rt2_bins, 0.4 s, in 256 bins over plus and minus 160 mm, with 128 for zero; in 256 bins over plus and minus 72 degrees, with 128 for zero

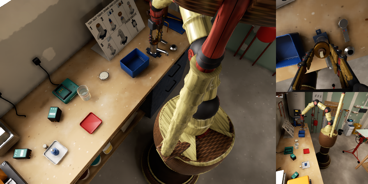R 632 -167 1036, -1 1 -100, 8 -100 -1, 47. Base. Camera -136 375 2048, 42 -22 -88, -50 -87 -2

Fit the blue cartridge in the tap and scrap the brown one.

0 128 128 128 129 128 209 181 128 128 128
